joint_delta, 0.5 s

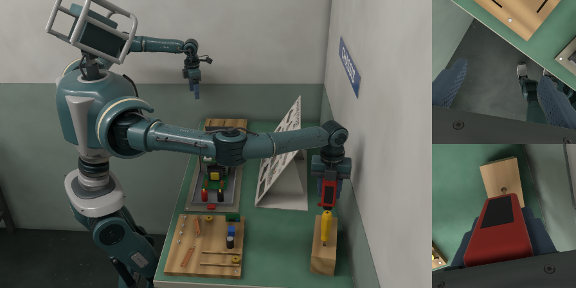R joints 92 58 -98 47 -85 85 -56, 529 -558 189, 3 0 -100, 71 -71 3, 42. L joints 102 49 -105 84 -82 84 -160, 524 298 215, 0 0 -100, -24 -97 0, 84. Torso joints 450. Base. Camera -264 -1294 995, 42 75 -51, 86 -51 -4

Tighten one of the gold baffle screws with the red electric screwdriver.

R599521522651479608630490 L500501500500500499500500 B500500500
